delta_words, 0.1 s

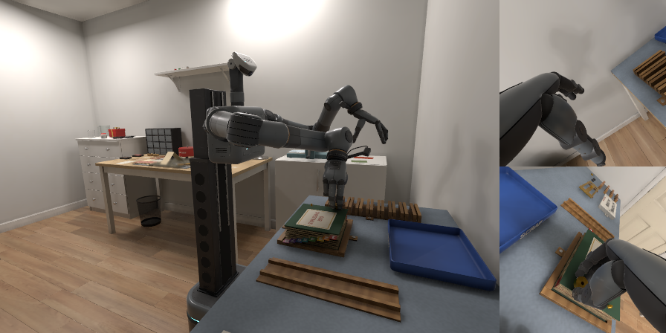R 270 277 774, 0 100 0, -46 0 -89, 17, tips 16 30 123, 25 63 125, 6 64 124, -14 43 56. L 503 115 1097, 0 100 0, -89 0 46, 96, tips 17 13 122, 29 -106 123, 6 -107 125, -18 -107 121. Base. Camera 348, -1 19 98, 100 3 0

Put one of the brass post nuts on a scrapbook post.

R right 0 close 15t500504499i500497499m500498499r500500500 L right 0 B500500500
